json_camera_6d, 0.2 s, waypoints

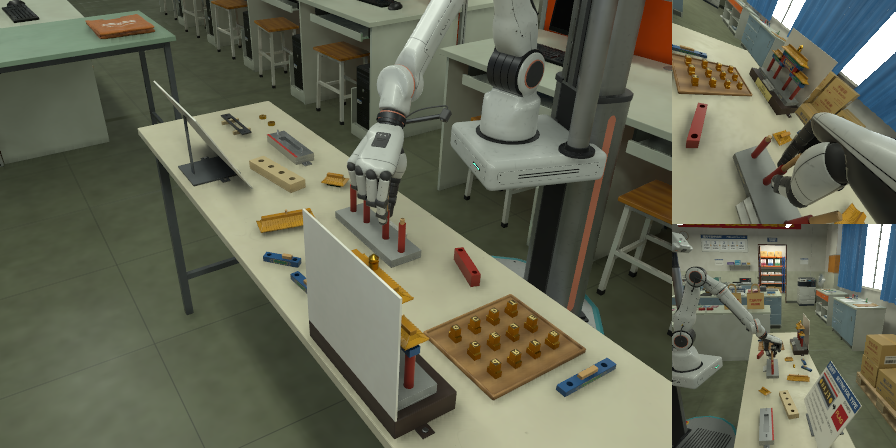R 110 -23 1380, 2 89 45, -43 41 -80, 3, tips 21 49 176, 23 82 178, 9 65 89, -14 61 79, -31 59 72. Base. Camera 781, -2 -86 -52
{"arm": {"position": [0.110, -0.023, 1.380], "rotation": [0.902, 0.177, -0.394, -0.432, 0.410, -0.803], "gripper": 0.003, "thumb": [0.021, 0.049, 0.176], "index": [0.023, 0.082, 0.178], "middle": [0.009, 0.065, 0.089], "ring": [-0.014, 0.061, 0.079], "little": [-0.031, 0.059, 0.072]}, "base": [0.000, 0.000, 0.000]}

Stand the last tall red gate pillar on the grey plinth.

{"arm": {"position": [0.110, -0.023, 1.380], "rotation": [0.902, 0.178, -0.394, -0.432, 0.410, -0.803], "gripper": 0.006, "thumb": [0.021, 0.047, 0.176], "index": [0.023, 0.084, 0.178], "middle": [0.009, 0.065, 0.089], "ring": [-0.014, 0.062, 0.079], "little": [-0.030, 0.059, 0.073]}, "base": [0.000, 0.000, 0.000]}
